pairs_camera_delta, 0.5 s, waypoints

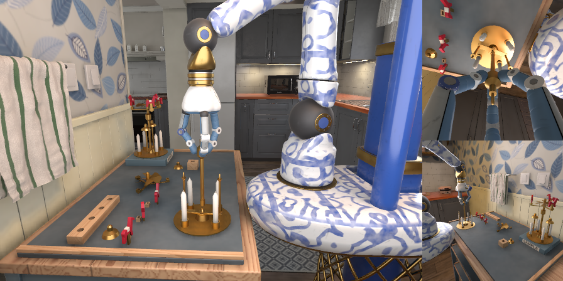R -23 21 603, 0 97 24, 95 8 -31, 18, tips 0 -17 146, 15 9 146, -14 8 146. Camera 1191, -1 -97 -25

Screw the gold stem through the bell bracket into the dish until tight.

position x=+0 y=+6 z=+1 rotation rx=-0.1 ry=+0.1 rz=+0.0 grip=-15 thumb thumb_x=+0 thumb_y=+10 thumb_z=-5 index index_x=-14 index_y=-9 index_z=-8 middle middle_x=+14 middle_y=-8 middle_z=-8
